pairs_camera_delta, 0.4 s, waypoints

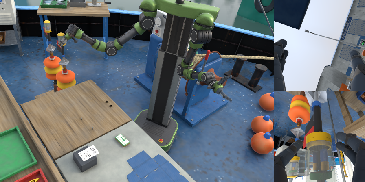R -638 -418 2042, -67 46 59, -28 58 -77, 70, tips 0 -44 145, 12 43 147, -12 43 146. L 596 -18 1521, 30 5 -95, 10 99 9, 126, tips 0 75 145, 12 -74 147, -12 -74 147. Base. Camera 2178, 10 -77 -63

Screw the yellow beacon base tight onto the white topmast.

R: position x=+70 y=-6 z=-24 rotation rx=+0.0 ry=+0.1 rz=+0.0 grip=+1 thumb thumb_x=+0 thumb_y=+0 thumb_z=+0 index index_x=+0 index_y=+1 index_z=+0 middle middle_x=+0 middle_y=+0 middle_z=+0 | L: position x=+0 y=+0 z=+0 rotation rx=+0.0 ry=-0.1 rz=+0.1 | base forward=+0 left=+0 turn_left=+0.0
